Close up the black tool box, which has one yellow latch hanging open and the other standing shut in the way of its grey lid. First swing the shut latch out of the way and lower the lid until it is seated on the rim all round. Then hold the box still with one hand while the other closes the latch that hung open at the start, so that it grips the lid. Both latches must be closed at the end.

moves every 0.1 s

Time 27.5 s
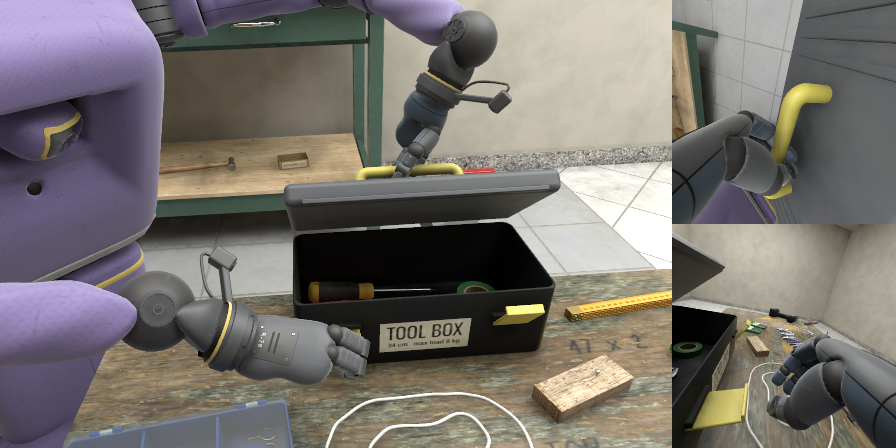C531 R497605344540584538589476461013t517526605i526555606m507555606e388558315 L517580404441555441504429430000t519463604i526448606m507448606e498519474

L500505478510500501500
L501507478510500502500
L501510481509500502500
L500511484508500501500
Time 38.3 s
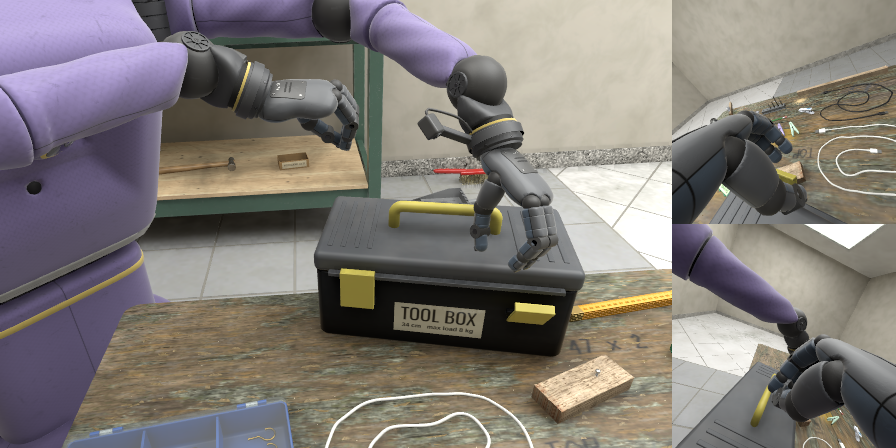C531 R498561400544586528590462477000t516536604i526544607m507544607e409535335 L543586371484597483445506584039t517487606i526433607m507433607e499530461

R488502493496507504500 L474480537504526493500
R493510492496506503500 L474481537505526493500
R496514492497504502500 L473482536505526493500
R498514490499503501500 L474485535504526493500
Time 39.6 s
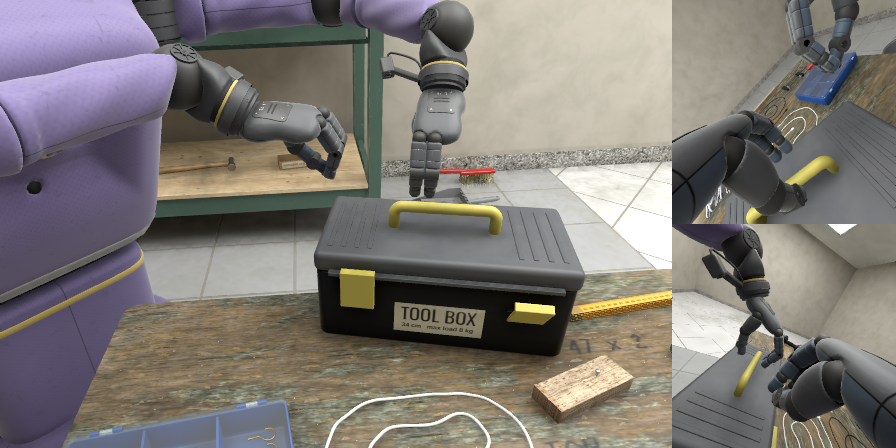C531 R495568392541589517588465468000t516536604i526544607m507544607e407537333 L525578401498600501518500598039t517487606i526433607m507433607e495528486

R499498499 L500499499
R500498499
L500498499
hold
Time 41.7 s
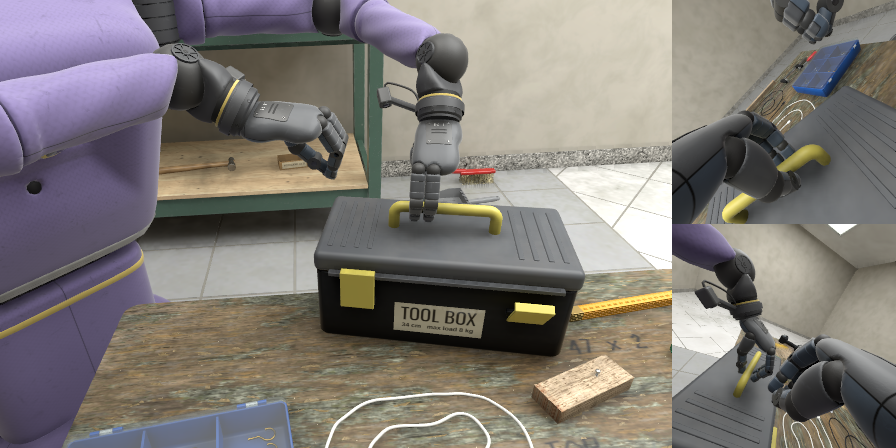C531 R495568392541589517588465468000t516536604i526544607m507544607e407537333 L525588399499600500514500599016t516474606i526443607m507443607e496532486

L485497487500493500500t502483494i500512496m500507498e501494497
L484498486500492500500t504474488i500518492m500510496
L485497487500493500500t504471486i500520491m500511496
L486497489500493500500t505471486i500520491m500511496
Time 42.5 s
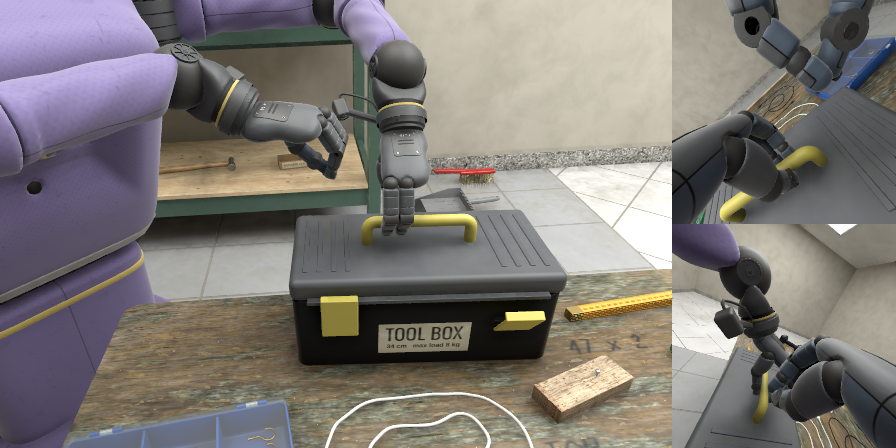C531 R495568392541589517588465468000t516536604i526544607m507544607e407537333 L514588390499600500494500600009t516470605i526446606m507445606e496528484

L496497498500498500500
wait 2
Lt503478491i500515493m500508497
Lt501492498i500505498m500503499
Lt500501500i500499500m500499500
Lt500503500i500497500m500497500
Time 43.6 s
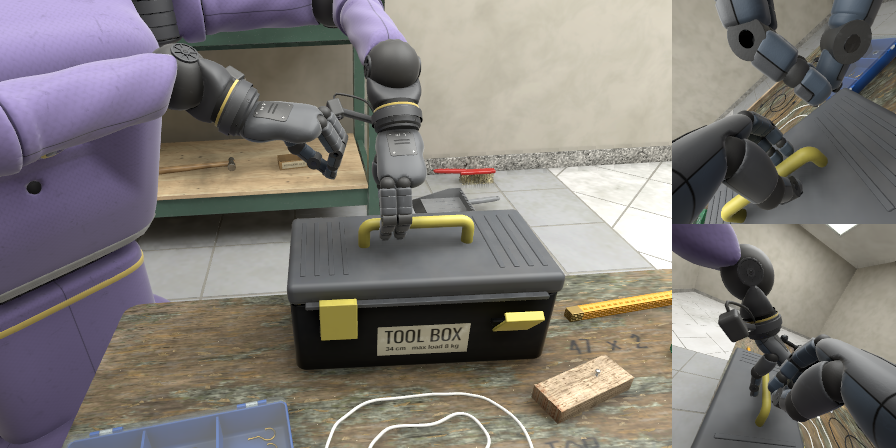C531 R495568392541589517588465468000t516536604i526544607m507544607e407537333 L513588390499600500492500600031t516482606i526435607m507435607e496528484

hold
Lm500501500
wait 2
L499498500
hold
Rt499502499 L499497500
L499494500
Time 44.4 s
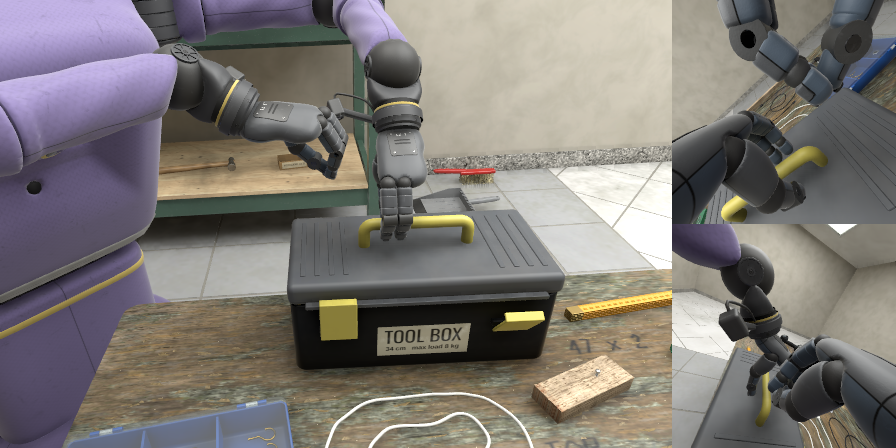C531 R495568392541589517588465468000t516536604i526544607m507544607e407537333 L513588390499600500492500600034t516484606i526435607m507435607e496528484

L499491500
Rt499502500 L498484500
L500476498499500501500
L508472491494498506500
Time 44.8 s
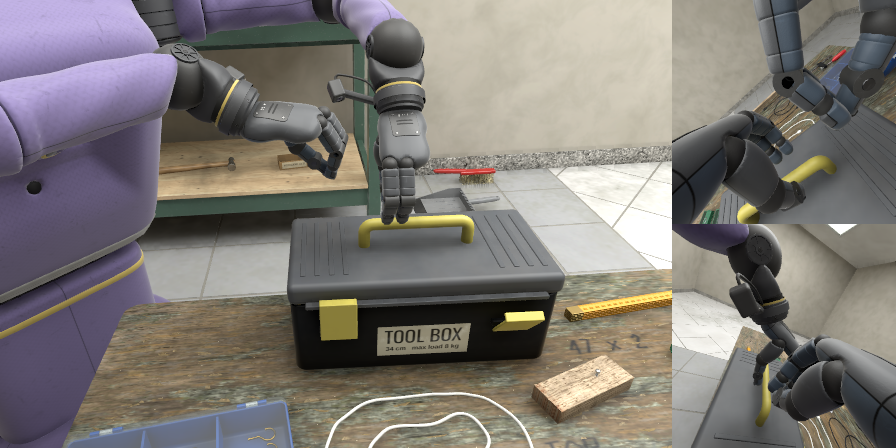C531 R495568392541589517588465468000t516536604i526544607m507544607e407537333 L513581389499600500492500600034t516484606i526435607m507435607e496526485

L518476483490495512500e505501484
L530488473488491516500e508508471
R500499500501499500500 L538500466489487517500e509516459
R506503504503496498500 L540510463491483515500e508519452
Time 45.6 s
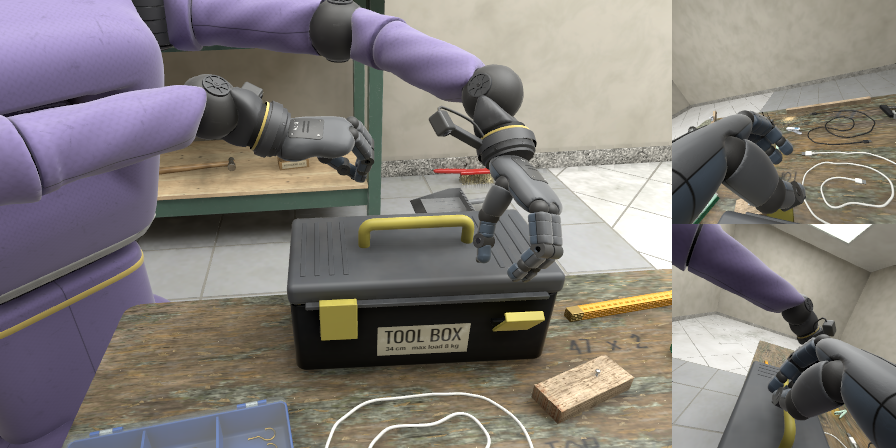C531 R505572397544583535590462478000t516536605i526544607m507544607e408542336 L543585358472591468442510581034t516484606i526435607m507435607e498536453

R520512512507490495500t500501499 L527523476503474498500
R515515510506492496500 L518519483503478497500
R510517506505494497500 L510513491502484496500e494498477
R504510503503496498500 L503506497501491497500e496497487
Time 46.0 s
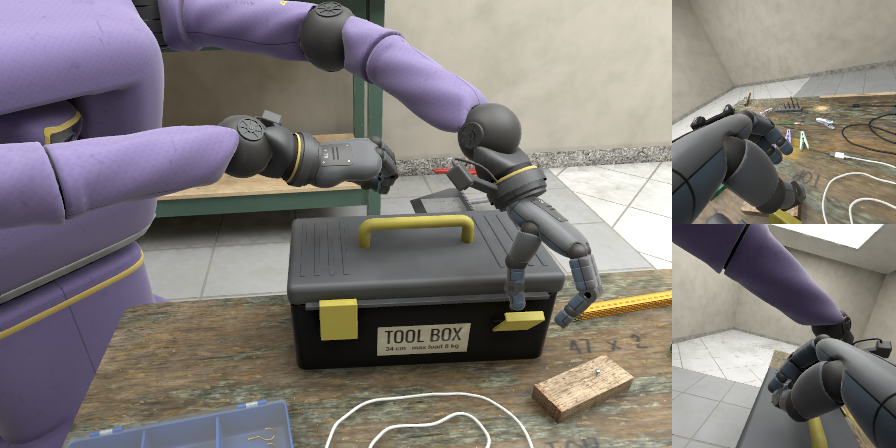C531 R512580401544577546590458485000t516536604i526544607m507544607e410548343 L551594352485593465422511561034t516484606i526435607m507435607e495537440

R500502501 Le498501493
L497498501501499499500
hold
hold
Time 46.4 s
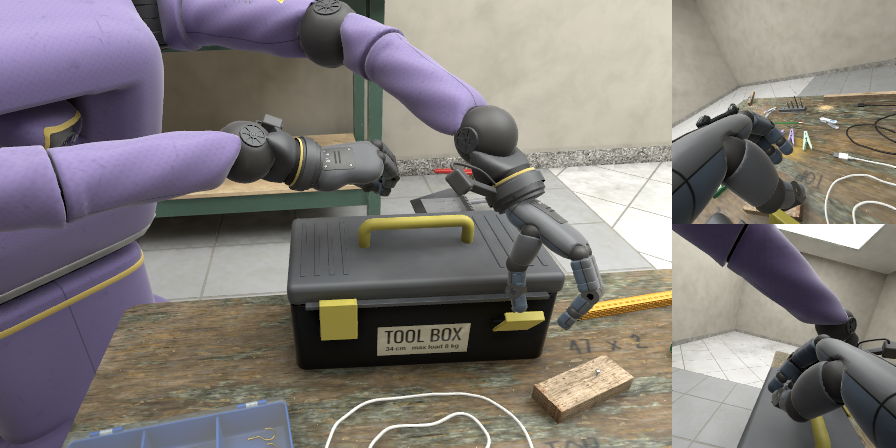C531 R512580401544577546589458485000t516536604i526544607m507544607e409549344 L551594351487593466421511560034t516484606i526435607m507435607e495535439

L497498501
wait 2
L496497502
hold
L497497501
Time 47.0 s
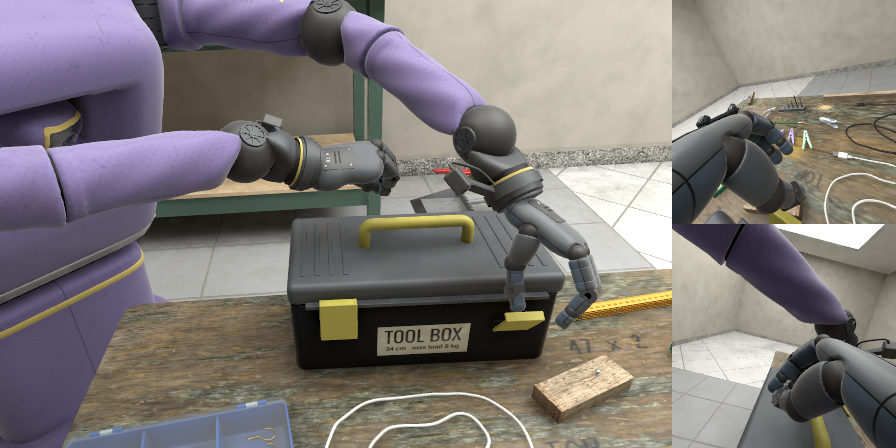C531 R512580401544577546589458485000t516536604i526544607m507544607e409549343 L551594352487593466421511560034t516484606i526435607m507435607e495535440

hold
hold
R499512498 L496507501t500495500i500505500m500505500
R499525497500501500500 L495517501
R499525496 L496520501t500495500i500506500m500506500
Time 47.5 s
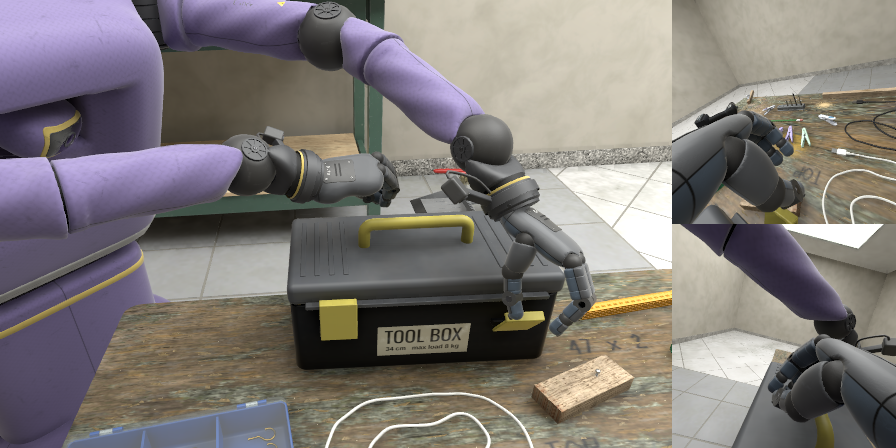C531 R512586400544577546589458485000t516536604i526544607m507544607e409552345 L550598352487593466421511560028t517482606i526438607m507438607e495537439

R499517494e495517506 L496516502t500495500i500506500m500506500
R499512493e496513504 L496512503t500495500i500506500m500506500
R498512494 L497510504t500495500i500506500m500506500
R498513496 L497505507t500496500i500506500m500506500
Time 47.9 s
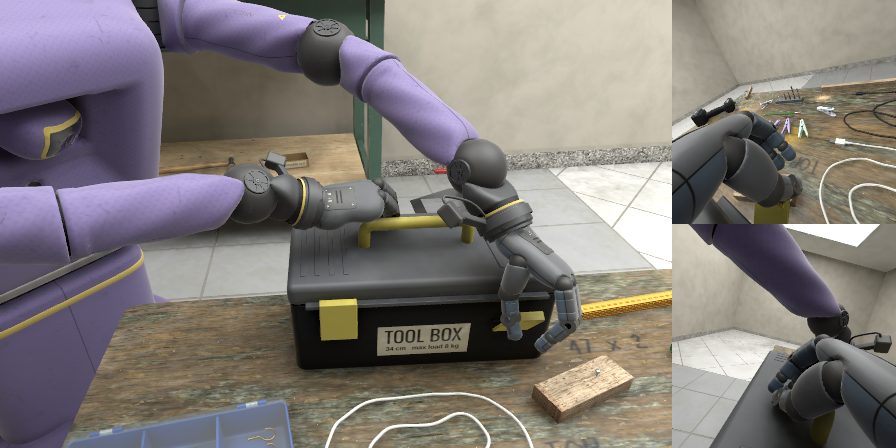C531 R512592398544577546589458484000t516536604i526544607m507544607e407558346 L550604353487593466421511560017t517477606i526444607m507444607e494542438

R497516497t499502500 L497500512t499495500i500506500m500506500
R497520496 L497498514501500500500t498496500i500506500m500506500
R497522496 L498498514502500501500t497496500i500506500m500506500
R498523496i500495498 L499497513504499502500t496497500i500506500m500506500
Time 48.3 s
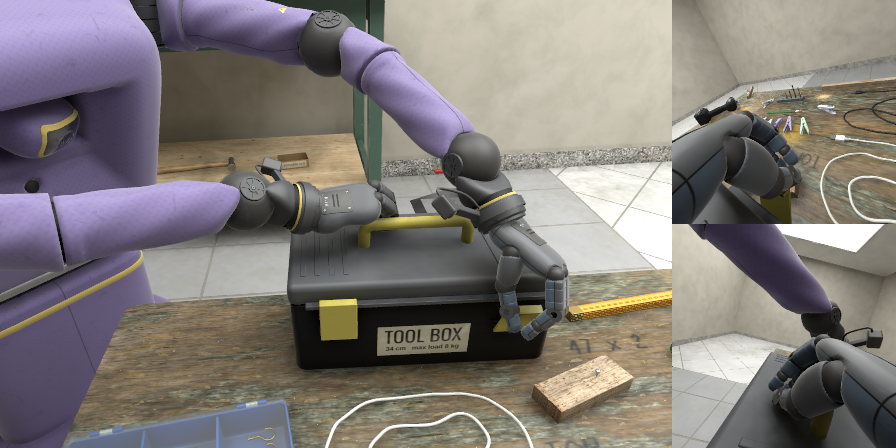C531 R512593398546575547588455485000t516537604i526547608m507547608e406560346 L549603357486593466421510560000t521468605i526452607m507452607e495540443

L499497513506498503500t496497501
Rt499501500m500496499 L499497512506499503500t496497501
L499497511505499502500t498492497i500507497m500504498
R499522495t501514494i500485493m500491496 L499497509504499502500t499483492i500512493m500507496
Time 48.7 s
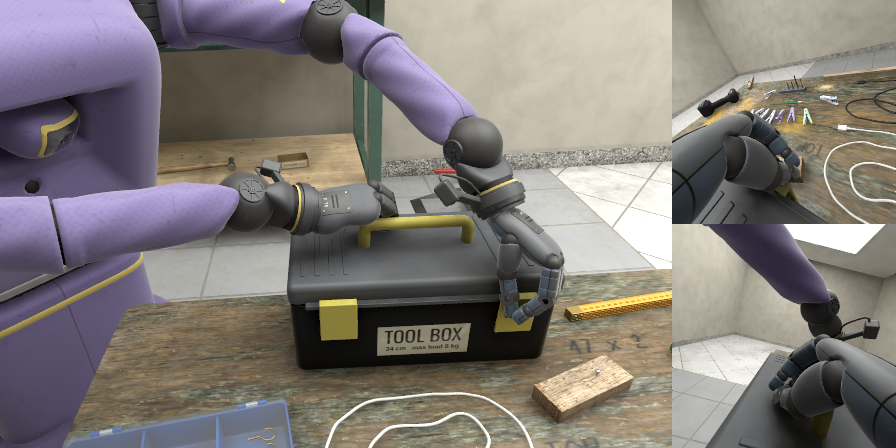C531 R512593398546575547588455486000t516538604i526547607m507547607e406561346 L549602361484595473419503559000t519465606i526455607m507455607e496536444

Rt504526485i500477486m500486493 L500497509t498491496i500507496m500504498
R500522493t505532478i500472481m500483491 L500499509t499484492i500513493m500508496
R500522491t505529480 L499501510501499500500t500482492i500516492m500510496
R501522487t505527482e499504504 L499502512t503471482i500525484m500515492
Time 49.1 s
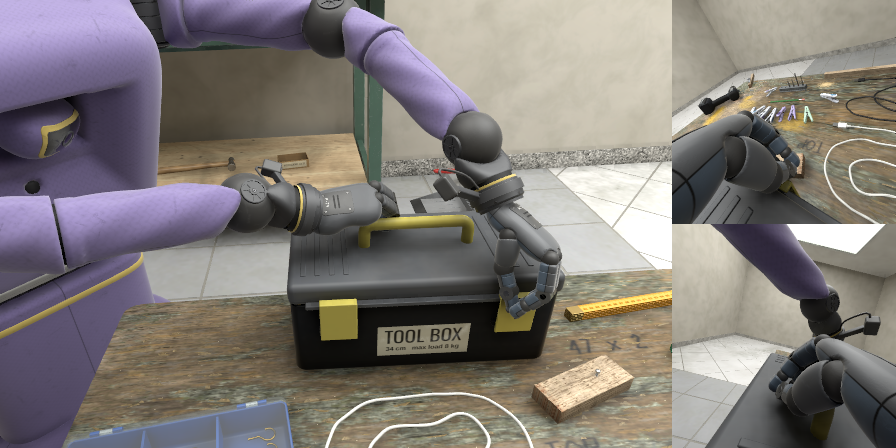C531 R512593398546575548588455486000t517544602i526545606m507545606e406560346 L548601363483595474419501558000t519461604i526455607m507455607e497534446

R501523484i500474482e498505503 L499503513t504468479i500527481m500517491
R501523483e499503502 L500504512
R502523483i500475483e500502501 L500505512t505471480
Rt503521486i500479487m500488494 L500506511
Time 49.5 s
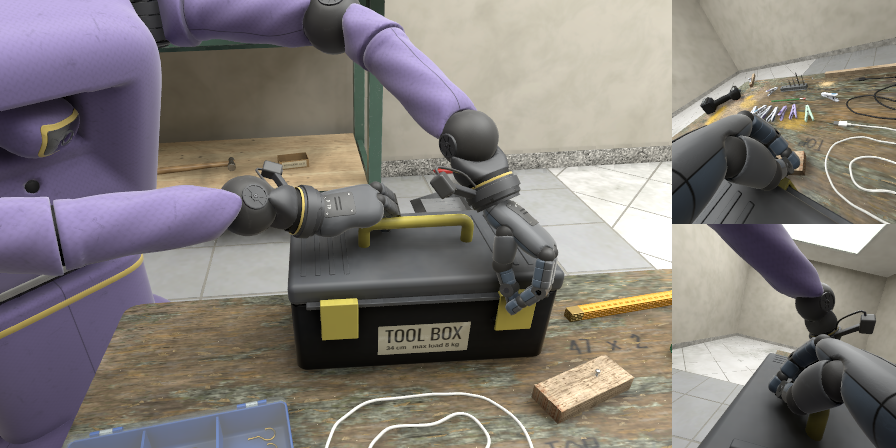C531 R512593397546574549588454487000t517544602i526544606m507544606e406560346 L548601364484595474419502558000t518457603i526456607m507456607e497533447

Rt502515490i500484491m500491496 L500506511
Rt501509495i500489495m500494498 L500506511502500501500i500527481
Rt499502498i500493498m500497500
Rt498495501i500499501m500500501
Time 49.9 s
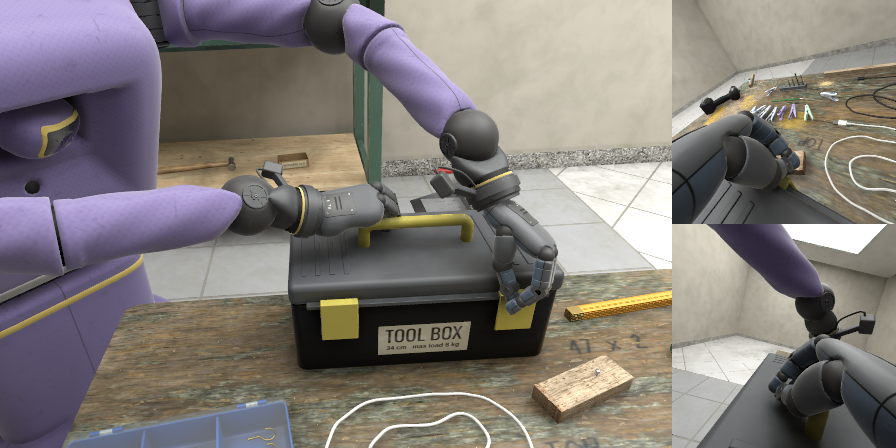C531 R512592397546575548588454487000t517542603i526544606m507544606e406560346 L548601364484595475419502559000t518457603i526456607m507456607e497533447

R501522486t499494501i500500501m500501501 L500505510i500526481
R500512492t499486502i500509503m500510503 L498502506t502487492i500514491m500505497
R499499499t499470503i500526504m500527504 L497498500t499518503i500486500m500481501
R499478505t499460501i500535502m500537502 L498492491t499542503i500470500m500465500
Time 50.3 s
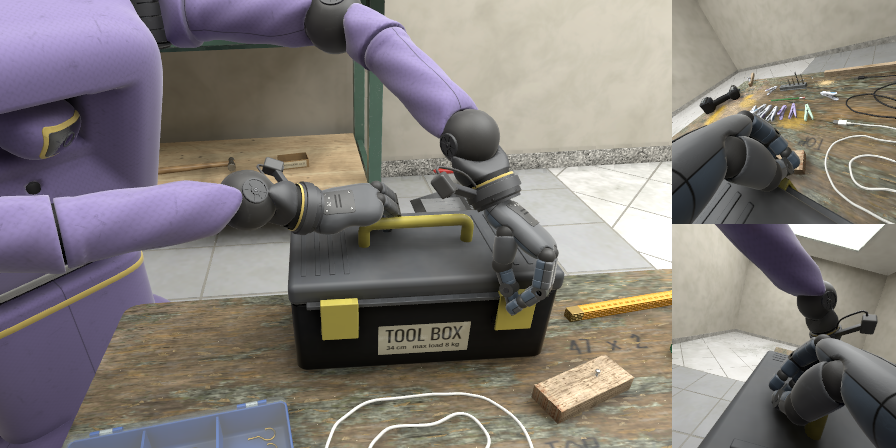C531 R512592397545577546589457486004t517533604i526552609m507552609e406560346 L548601364483596476419500558000t517459603i526454607m507454607e497532447

R496457509t499462500m500531499 L497484485500500501500t500543502i500466500m500467500
R485451506502498501500t500476498i500517497m500518497 L488473493501503503500t500543497i500475498e499487495
R475459496502497502500t500492499 L479466507503506505500t500518497i500489498m500489498
R469472488502496502500m500502498 L473464520504507506500t500504499
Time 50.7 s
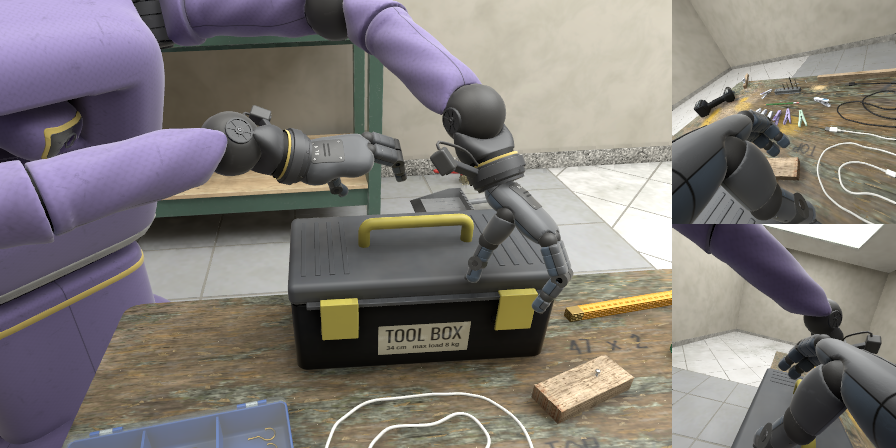C531 R507574399542577548590459486070t516497604i526582608m507582608e407551337 L544592362478595480421495562068t517505605i526421607m507421607e497526448

R467482484503496502500t500502501m500500499 L469466528503507506500t500496501
R466487482503497502500 L468467532503507505500i500499500m500499500
R465488482502497502500 L467468533504507505500e496481537
R464489481502497502500t501502500i500499499m500499499 L467469534504507506500e494483535
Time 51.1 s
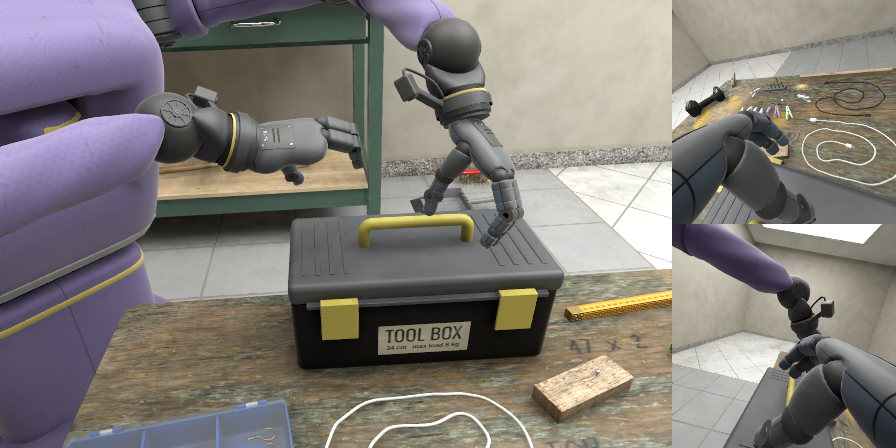C531 R492568392538576553592462489068t516498605i526582607m507582607e398549322 L531577377469594488429486569067t517501606i526419606m507419606e498515466

R465489482502497502500 L467470534503507506500e492486535
R466488482502497502500t501501500 L467471534503506505500e492491533
R467486483503497502500 L468470532504506504500e491499534
R472488487 L473475526504505504500e494504524
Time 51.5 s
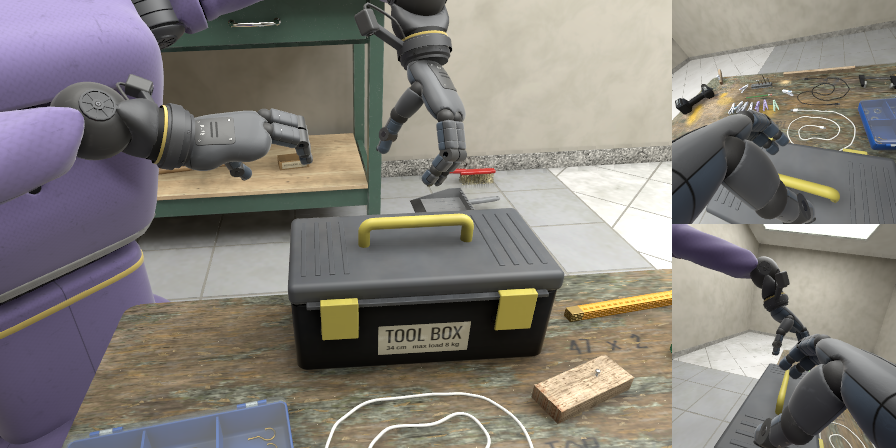C531 R477563385534575557593465491066t517500605i526581606m507581606e387546309 L518565392462592495437478574067t517501606i526419606m507419606e494510483

R479490490502499501500 L480482520503505504500
R488494494501499501500 L488489511
hold
hold
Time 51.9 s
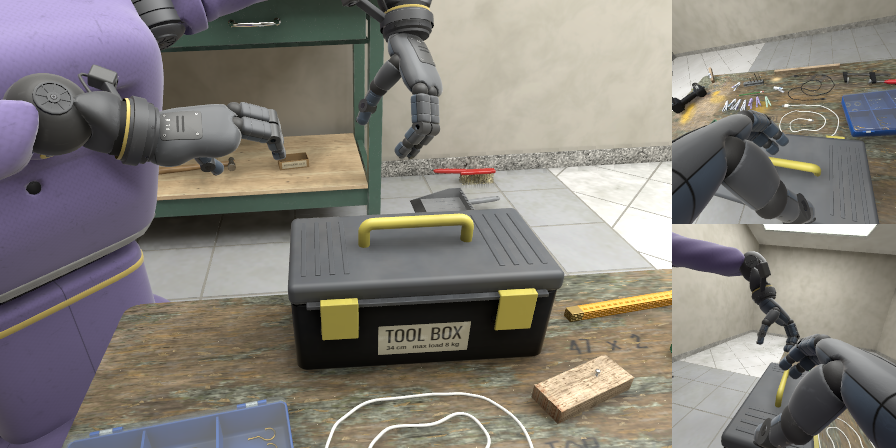C531 R471560382532575558594466492066t517499605i526581606m507581606e383545305 L512560398459591500441474576067t517501606i526419606m507419606e493511488

hold
hold
hold
L500499499
L501500499
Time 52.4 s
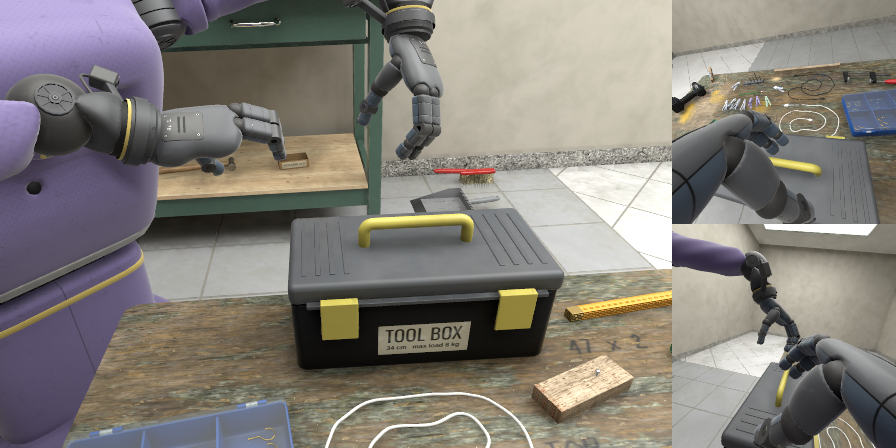C531 R472560382532575558594466492066t517499605i526581606m507581606e383544305 L513560398459591500441473576067t517501606i526419606m507419606e493511488

hold
hold
hold
hold
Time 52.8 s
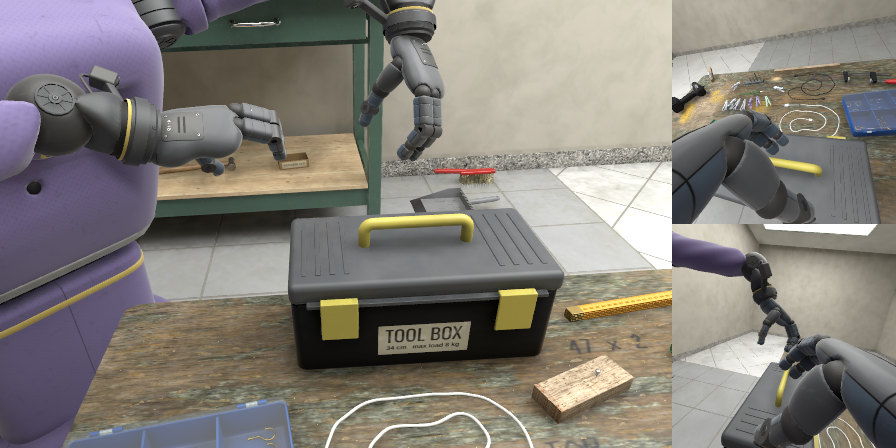C531 R472560382532575558594466492066t517499605i526581606m507581606e383544305 L513560398459591500441473576067t517501606i526419606m507419606e493511488

hold
hold
hold
hold
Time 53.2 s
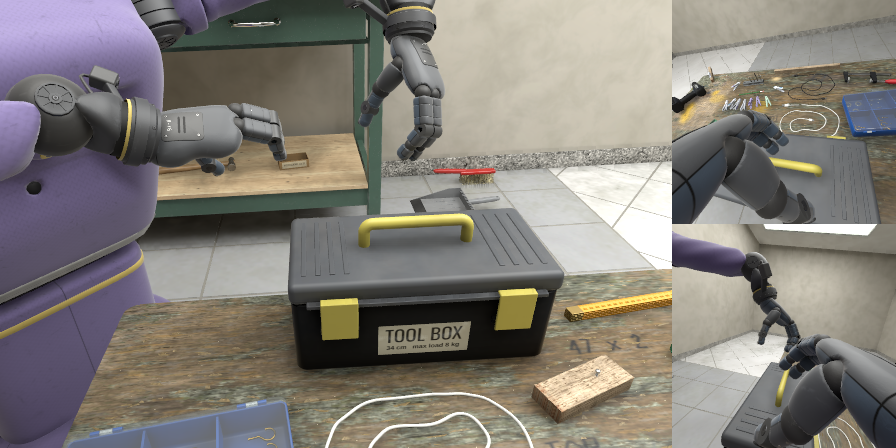C531 R472560382532575558594466492066t517499605i526581606m507581606e383544305 L513560398459591500441473576067t517501606i526419606m507419606e493511488

done
